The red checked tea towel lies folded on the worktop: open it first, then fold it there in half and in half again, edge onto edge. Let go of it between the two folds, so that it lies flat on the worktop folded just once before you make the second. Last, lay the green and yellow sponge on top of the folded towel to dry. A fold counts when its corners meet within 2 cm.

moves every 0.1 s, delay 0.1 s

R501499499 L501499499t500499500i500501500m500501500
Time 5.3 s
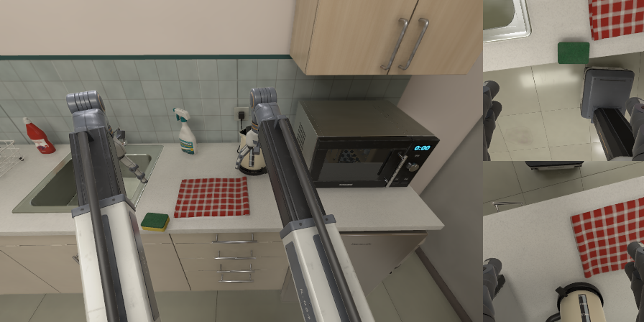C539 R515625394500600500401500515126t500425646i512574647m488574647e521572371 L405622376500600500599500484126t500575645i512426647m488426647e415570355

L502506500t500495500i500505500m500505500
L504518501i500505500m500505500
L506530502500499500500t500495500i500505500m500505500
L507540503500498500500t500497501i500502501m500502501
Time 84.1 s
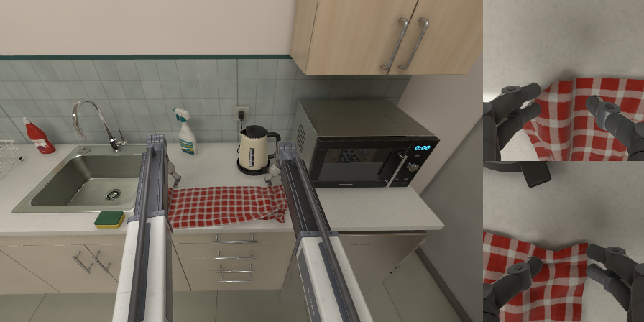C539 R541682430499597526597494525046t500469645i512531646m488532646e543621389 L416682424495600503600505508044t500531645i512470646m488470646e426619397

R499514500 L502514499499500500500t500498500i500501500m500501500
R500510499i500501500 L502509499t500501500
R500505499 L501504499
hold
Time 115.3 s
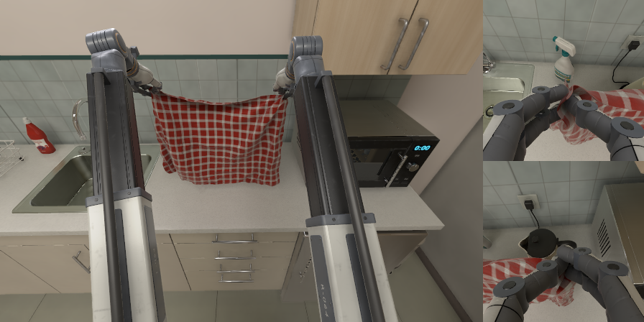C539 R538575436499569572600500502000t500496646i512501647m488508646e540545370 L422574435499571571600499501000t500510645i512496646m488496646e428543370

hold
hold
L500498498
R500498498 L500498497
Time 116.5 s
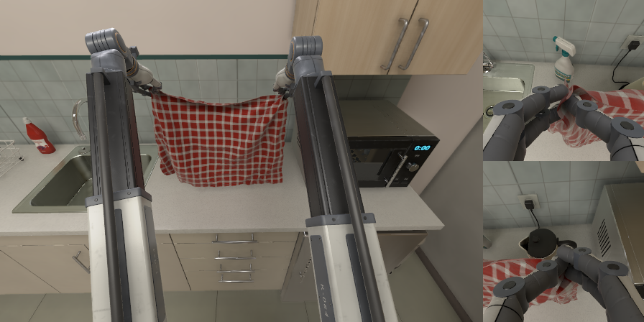C539 R538575436499569572600500502000t500496646i512501647m488508646e540545370 L422574434499571571600499501000t500510645i512496646m488496646e429543370

hold
hold
hold
hold
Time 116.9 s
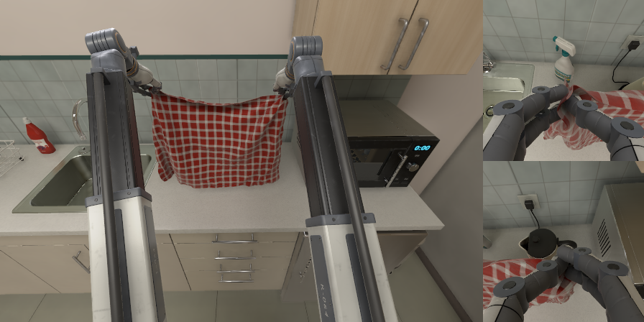C539 R538575436499569572600500502000t500496646i512501647m488508646e540545370 L422574434499571571600499501000t500510645i512496646m488496646e429543370

hold
hold
hold
hold
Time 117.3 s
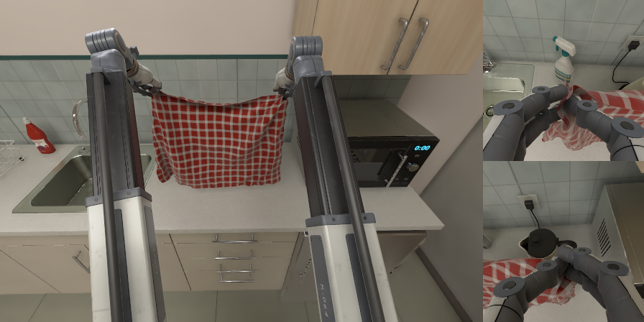C539 R538575436499569572600500502000t500496646i512501647m488508646e540545370 L422574434499571571600499501000t500510645i512496646m488496646e429543370

hold
hold
hold
hold
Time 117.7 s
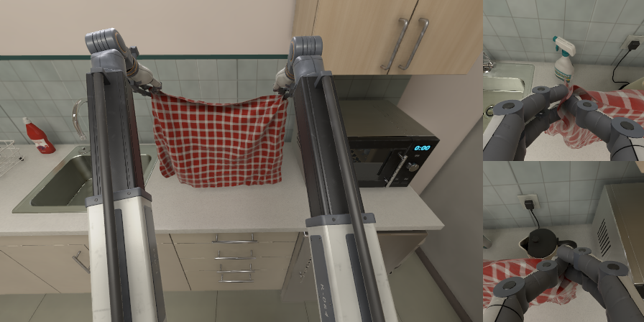C539 R538575436499569572600500502000t500496646i512501647m488508646e540545370 L422574434499571571600499501000t500510645i512496646m488496646e429543370

hold
hold
hold
hold
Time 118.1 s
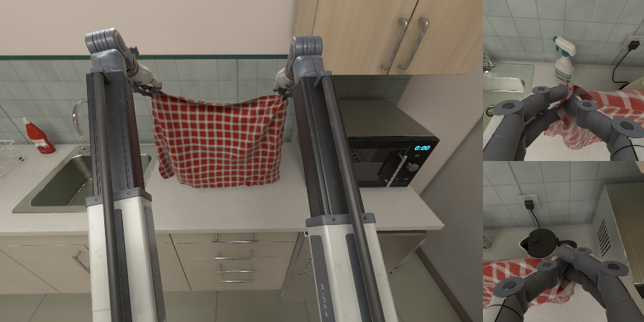C539 R538575436499569572600500502000t500496646i512501647m488508646e540545370 L422574434499571571600499501000t500510645i512496646m488496646e429543370

hold
hold
hold
hold
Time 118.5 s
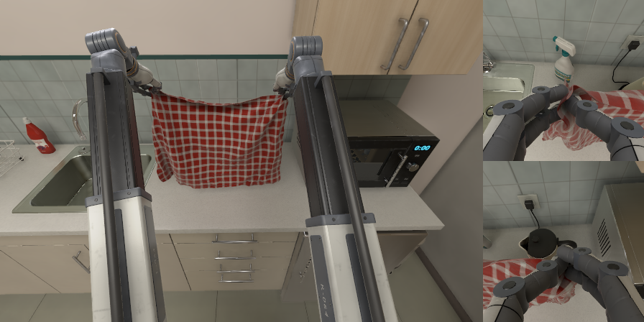C539 R538575436499569572600500502000t500496646i512501647m488508646e540545370 L422574434499571571600499501000t500510645i512496646m488496646e429543370

hold
hold
hold
hold
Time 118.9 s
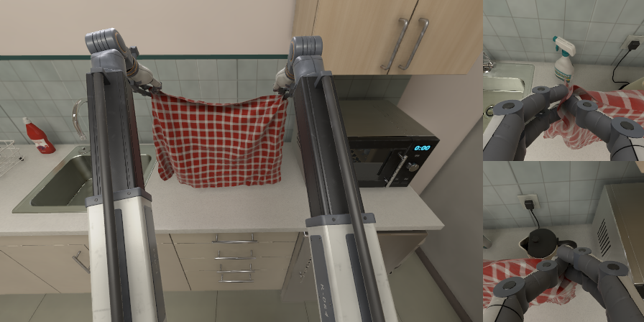C539 R538575436499569572600500502000t500496646i512501647m488508646e540545370 L422574434499571571600499501000t500510645i512496646m488496646e429543370

hold
hold
hold
hold
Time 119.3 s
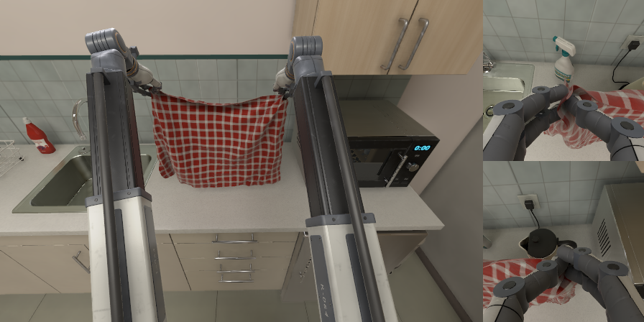C539 R538575436499569572600500502000t500496646i512501647m488508646e540545370 L422574434499571571600499501000t500510645i512496646m488496646e429543370

hold
hold
hold
hold
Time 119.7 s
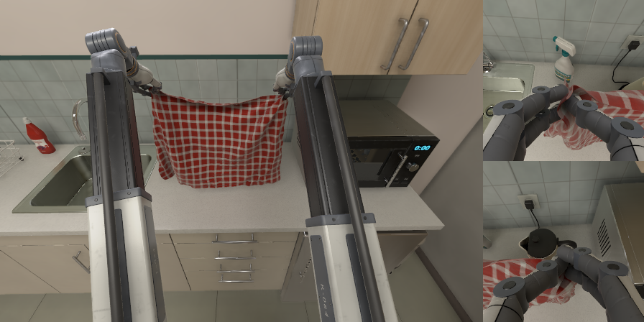C539 R538575436499569572600500502000t500496646i512501647m488508646e540545370 L422574434499571571600499501000t500510645i512496646m488496646e429543370

hold
hold
hold
hold
hold
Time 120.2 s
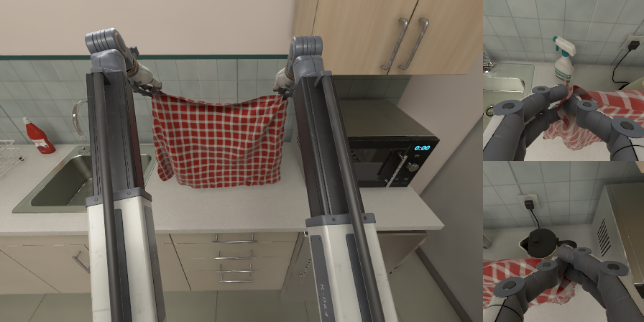C539 R538575436499569572600500502000t500496646i512501647m488508646e540545370 L422574434499571571600499501000t500510645i512496646m488496646e429543370

hold
hold
hold
hold
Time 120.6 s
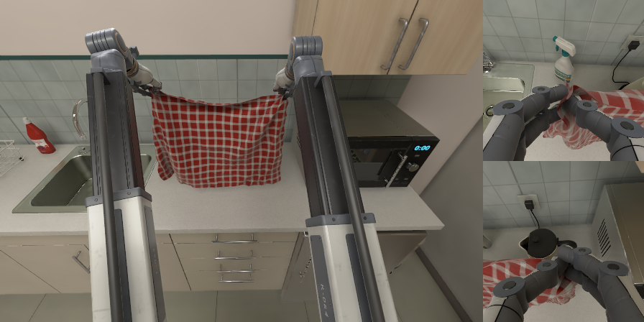C539 R538575436499569572600500502000t500496646i512501647m488508646e540545370 L422574434499571571600499501000t500510645i512496646m488496646e429543370

hold
hold
hold
hold
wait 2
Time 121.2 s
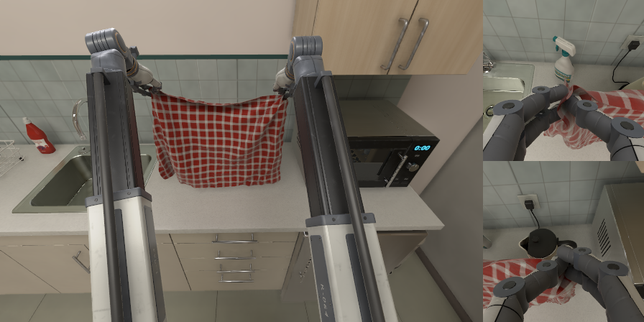C539 R538575436499569572600500502000t500496646i512501647m488508646e540545370 L422574434499571571600499501000t500510645i512496646m488496646e429543370

hold
hold
hold
hold
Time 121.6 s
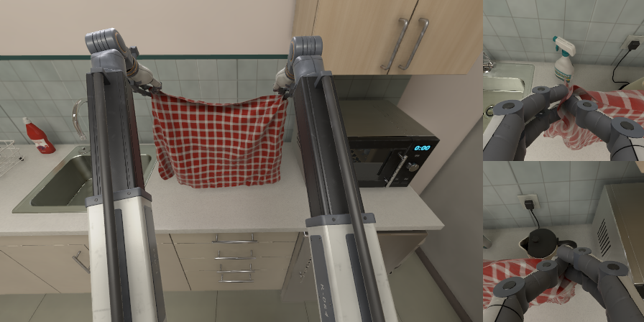C539 R538575436499569572600500502000t500496646i512501647m488508646e540545370 L422574434499571571600499501000t500510645i512496646m488496646e429543370

hold
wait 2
R501498498 L499498498
R502498498 L498498498
R503498498 L498497498
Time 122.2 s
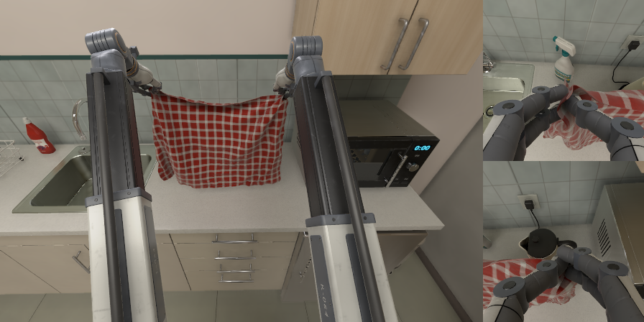C539 R538574436499569572600500502000t500496646i512501647m488508646e540545370 L421574434499571571600499501000t500510645i512496646m488496646e428543370

R503498498 L498497498
R503498499 L498498499
R503498499 L498498499
R504498498 L498498498
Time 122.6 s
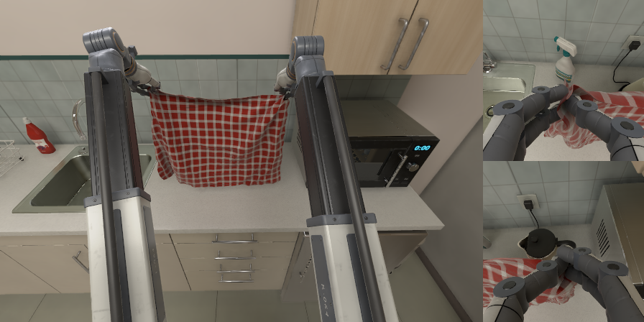C539 R539574436499569572600500502000t500496646i512501647m488508646e541545370 L420573434499571571600499501000t500510645i512496646m488496646e427543370

R504498498 L498497498
R503498498 L498497498
R503498499 L498498498
R503498499 L498498498
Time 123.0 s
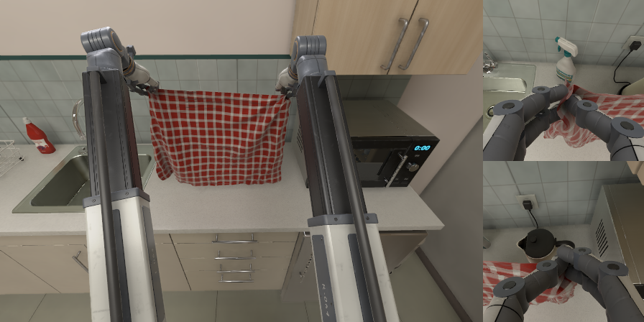C539 R540574436499569572600500502000t500496646i512501647m488508646e542545370 L419573434499571571600500501000t500510645i512496646m488496646e427543370

R504497498 L498498499
R504497498 L497498499
R504498498 L497498498
R503498498 L497497498
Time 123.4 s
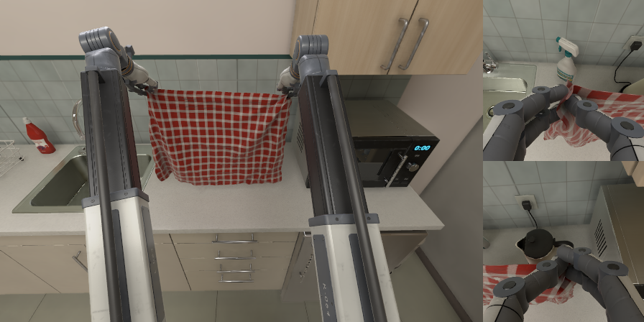C539 R541574436499569572600500502000t500496646i512501647m488508646e543545370 L418573434500571571600499501000t500510645i512496646m488496646e426543370

R500498498 L501498498
hold
hold
hold
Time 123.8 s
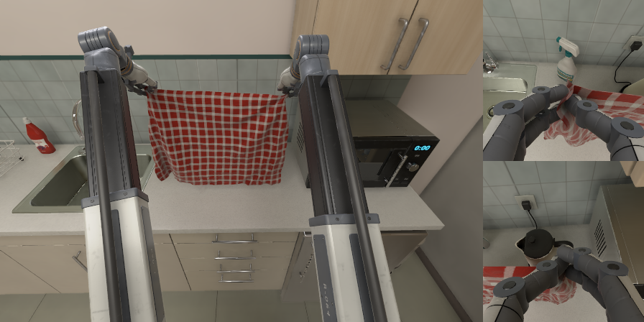C539 R541574436499569572600500502000t500496646i512501647m488508646e543544370 L418573434499571571600499501000t500510645i512496646m488496646e425542370

hold
hold
hold
hold
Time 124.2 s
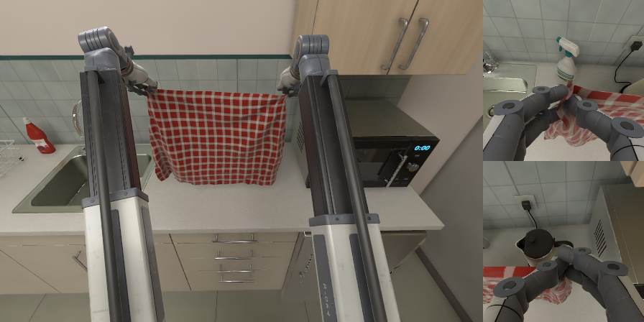C539 R541574436499569572600500502000t500496646i512501647m488508646e543544370 L418573434499571571600499501000t500510645i512496646m488496646e425542370

hold
hold
hold
hold
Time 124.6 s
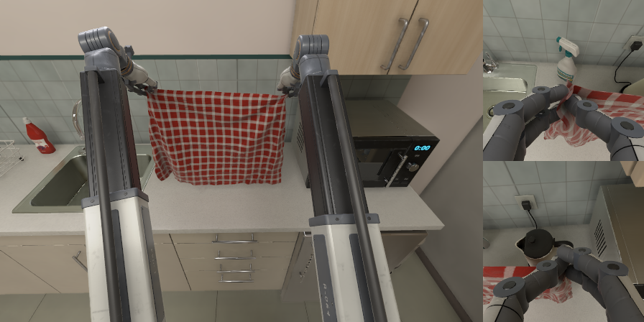C539 R541574436499569572600500502000t500496646i512501647m488508646e543545370 L418573434499571571600499501000t500510645i512496646m488496646e426542370

hold
hold
hold
hold
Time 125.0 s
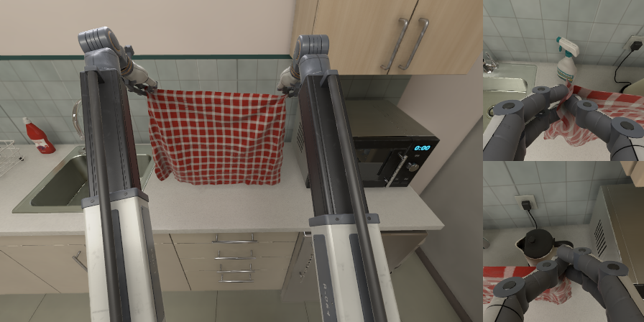C539 R541574436499569572600500502000t500496646i512501647m488508646e543545370 L418573434499571571600499501000t500510645i512496646m488496646e426542370

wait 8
R500499507504500500500 L500500509503500501500
R499501514507501500500 L500504518506500501500
R499507513506501500500 L500511520505500500500
R499514506502500501500 L500518512
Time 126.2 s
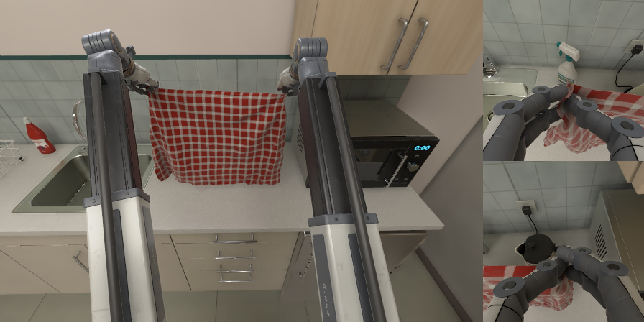C539 R541574439499566575600500501000t500496646i512501647m488508646e543547372 L418574438499568573600500501000t500510645i512496646m488496646e426545373

R500520490495500501500 L500523493497500500500
R501524475489500500500 L501526476491500501500
R500525466487500500500 L501525466488500501500
R500524464486500500500 L501524464488500500500
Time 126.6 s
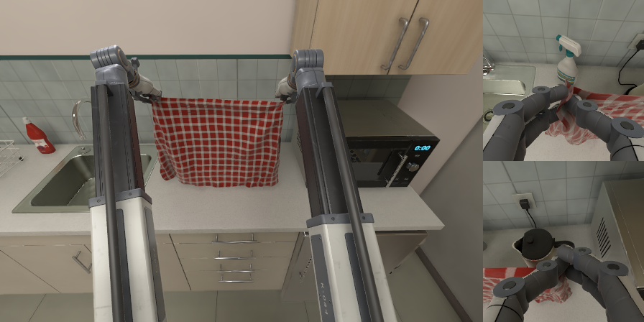C540 R539578434500570572600500500000t500496646i512501647m488508646e540548368 L417580436500571571600500500000t500510645i512496646m488496646e424548371

R501523463486500500500 L500523463488500500500
R501521463487500500500 L500521463487500500500
R501521463488500500500 L500520463487500500500
R501521463488500500500 L500521463488500500500
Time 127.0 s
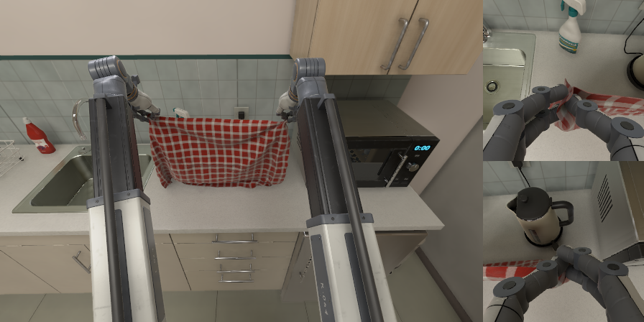C539 R541593421499582557600500501000t500496646i512501647m488508646e543555364 L418595422499582557600500501000t500510645i512496646m488496646e426556366

R501522463488500500500 L500522463488500500500
R500522463488500499500 L501522463488500500500
R500522463488500499500 L501522464489500500500
R501522464489500500500 L501522464489500500500
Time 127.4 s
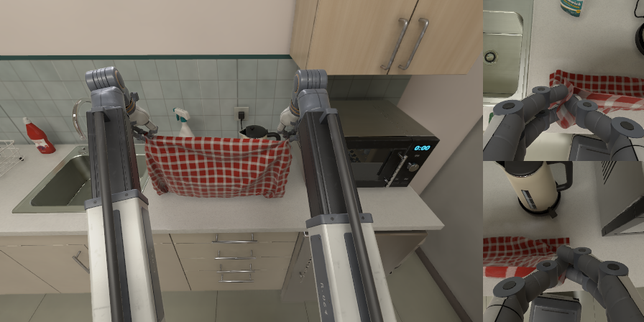C539 R541603406500590543600500501000t500496646i512501647m488508646e543560358 L418604407499591542600501501000t500510645i512496646m488496646e427560359

R501523464489500500500 L501523464488500499500
R501523464489500500500 L500524465488500500500
R500524465488500500500 L500524465489500500500
R501525466489500500500 L500525466490500500500
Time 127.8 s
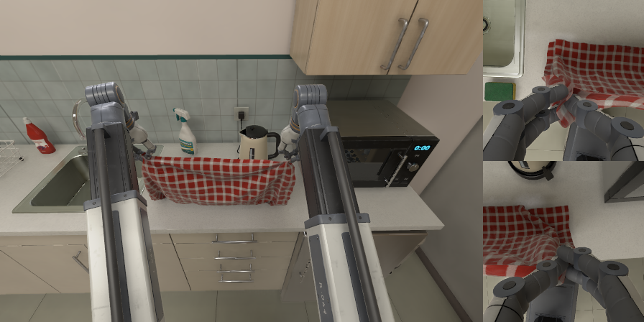C539 R541614391500596528600500501000t500496646i512501647m488508646e542567351 L419615392500596527600500501000t500510645i512496646m488496646e427567353

R501527467490500500500 L500527467490500500500
R500529468491500500500 L501529468490500500500
R500531470492500500500 L501530471492500500500
R501532473493500500500 L500532474494500500500
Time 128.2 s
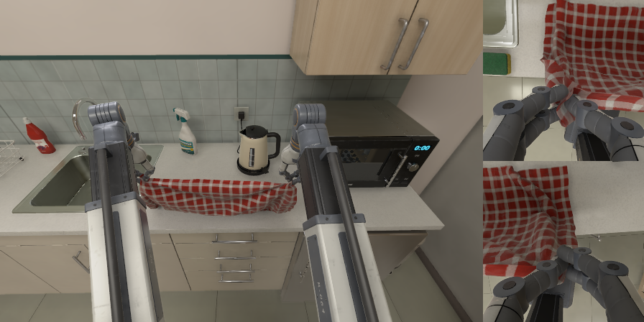C539 R541626377500599514600500501000t500496646i512501647m488508646e543576345 L419627377500599514600500501000t500510645i512496646m488496646e428576347

R501536481 L500535481496500500500
R500539490498500500500 L500539490
R500540501500500500500 L500540501
R500539511502500500500 L500539511502500500500
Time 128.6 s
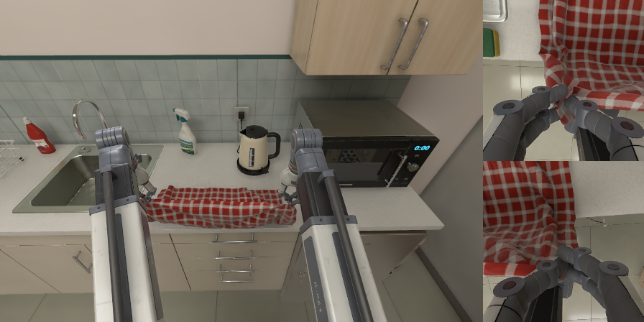C539 R541641368500600507600500501000t500496646i512501647m488508646e543589340 L419642370500600507600500501000t500510645i512496646m488496646e428589343

R501536520505500500500 L500535519505500500500
R501532526506500500500 L500531525506500500500
R500525531507500500500 L501524530507500500500
R500520535508500500500 L500519534508500501500
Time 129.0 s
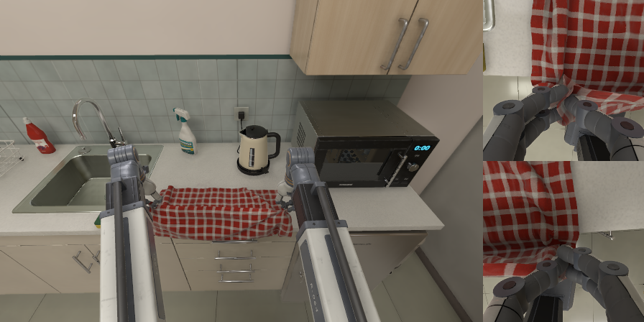C539 R541657376500599512600500501000t500496646i512501647m488508646e543602344 L419658377500599512600500501000t500510645i512496646m488496646e428602346

R500517538509500500500 L500516535509500501500
R501517538510500500500 L500515536510500500500
R501516538510500500500 L500514537510500500500
R500515537511500500500 L500514537510500500500
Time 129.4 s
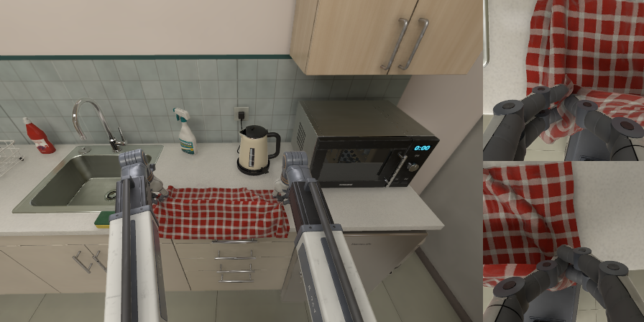C539 R541666392500597524600500501000t500496646i512501647m488508646e543609353 L419666392500597524600500501000t500510645i512496646m488496646e428609354

R500513533510500500500 L500513533510500500500
R500510528509500500500 L500510528509500500500
R501507521507500500500 L500507520507500500500
R501505514505500500500 L500505514505500500500
